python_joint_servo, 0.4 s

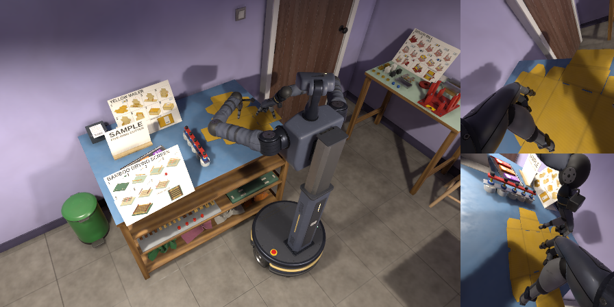R joints 80 44 -87 123 59 -60 41, 461 -54 985, 0 0 -100, 71 70 0, 72, tips 15 -12 123, 15 106 124, 6 44 75, -10 40 67, -21 39 60. L joints 77 28 -86 85 65 -53 24, 624 42 945, 0 1 -100, -79 61 1, 71, tips 15 12 123, 16 -104 124, 6 -43 74, -10 -40 66, -22 -39 59. Torso joints 723. Base. Camera -803 984 2397, 58 -35 -74, -52 -85 0
right.servo_j([1.401, 0.764, -1.525, 2.145, 1.029, -1.055, 0.707])
right.gripper.move(0.072)
right.move_thumb(0.015, -0.012, 0.123)
right.move_index(0.015, 0.106, 0.124)
right.move_middle(0.006, 0.044, 0.075)
right.move_ring(-0.010, 0.040, 0.067)
right.move_little(-0.021, 0.039, 0.060)
left.servo_j([1.350, 0.490, -1.493, 1.478, 1.131, -0.931, 0.418])
left.gripper.move(0.071)
left.move_thumb(0.015, 0.012, 0.123)
left.move_index(0.016, -0.104, 0.124)
left.move_middle(0.006, -0.043, 0.074)
left.move_ring(-0.010, -0.040, 0.066)
left.move_little(-0.022, -0.039, 0.059)
torso.move(0.723)
base.move(0.000, 0.000, 0.000)

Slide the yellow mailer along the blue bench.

right.move_middle(0.006, 0.043, 0.074)
right.move_little(-0.020, 0.038, 0.061)
left.servo_j([1.314, 0.471, -1.449, 1.323, 1.426, -0.879, -0.134])
left.move_index(0.016, -0.105, 0.124)
left.move_ring(-0.010, -0.040, 0.067)
left.move_little(-0.021, -0.039, 0.059)
